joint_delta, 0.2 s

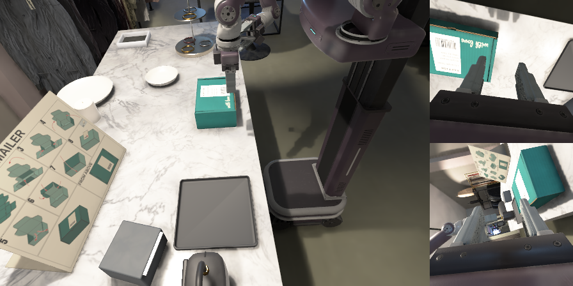R joints 35 42 59 100 -78 -84 -111, 371 -141 187, 68 71 -18, -12 -14 -98, 60. L joints 0 24 29 100 1 27 -1, 427 189 205, 0 0 -100, 1 100 0, 51. Torso joints 937. Base. Camera 451 879 663, 5 -69 -73, -100 2 -8

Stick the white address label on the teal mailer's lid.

done
